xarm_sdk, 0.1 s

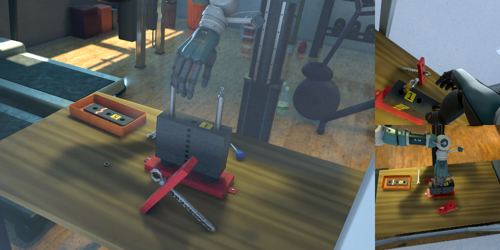R 476 -50 1068, 0 -6 -100, 100 -8 0, 67, tips 15 6 124, 21 88 126, 4 88 126, -12 88 122, -28 90 109. Base. Camera 1184 241 1395, -80 -35 -49, -44 90 7
arm.set_servo_cartesian([476.5, -50.4, 1068.2, 179.9, 3.6, 85.2])
arm.set_gripper_position(592)
arm.move_thumb(14.7, 5.8, 124.4)
arm.move_index(21.0, 87.7, 125.8)
arm.move_middle(4.3, 87.6, 125.7)
arm.move_ring(-12.1, 88.4, 121.9)
arm.move_little(-27.8, 89.8, 109.0)
base.move(0.0, 0.0, 0.0)

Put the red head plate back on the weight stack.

arm.set_servo_cartesian([476.2, -50.1, 1071.1, 180.1, 3.7, 85.2])
arm.move_thumb(14.8, 5.7, 124.4)
arm.move_index(21.0, 87.9, 125.8)
arm.move_middle(4.3, 87.4, 125.7)
arm.move_ring(-12.1, 88.2, 121.9)
arm.move_little(-27.7, 89.9, 109.4)
base.move(0.0, -0.1, 0.0)
